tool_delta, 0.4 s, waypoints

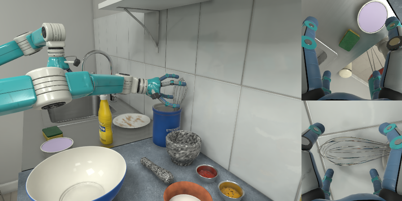R 106 202 783, 97 17 19, -25 61 75, 111, tips 0 -62 123, 63 0 123, 0 62 123, -63 0 123. L -364 200 803, 0 100 0, 50 0 -86, 126, tips 0 73 123, 73 0 123, 0 -73 123, -73 0 123. Camera 440, 0 30 96, 100 -1 0

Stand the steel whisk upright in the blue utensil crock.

R497498473500500500501t500500500i500500500m500500500r499500500 L500500500
